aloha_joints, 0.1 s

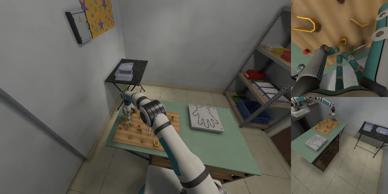R joints -42 68 54 0 58 -52, 589 474 896, 0 0 -100, -7 100 0, 13, tips 0 -14 147, 113 -36 129, 8 11 146, -8 12 146, -113 -37 129. Torso joints 763. Base. Head 11 44. Camera 23 206 1713, 70 14 -70, 20 -98 0
[-0.730, 1.182, 0.940, 0.000, 1.016, -0.910, 0.08, 0.000, -0.014, 0.147, 0.113, -0.036, 0.129, 0.008, 0.011, 0.146, -0.008, 0.012, 0.146, -0.113, -0.037, 0.129, 0.763, 0.000, 0.000, 0.000, 0.198, 0.771]

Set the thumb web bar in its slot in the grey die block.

[-0.728, 1.205, 0.936, 0.009, 0.992, -0.908, 0.08, 0.000, -0.014, 0.147, 0.112, -0.037, 0.129, 0.008, 0.012, 0.147, -0.008, 0.012, 0.146, -0.112, -0.037, 0.129, 0.763, 0.000, 0.000, 0.001, 0.198, 0.771]
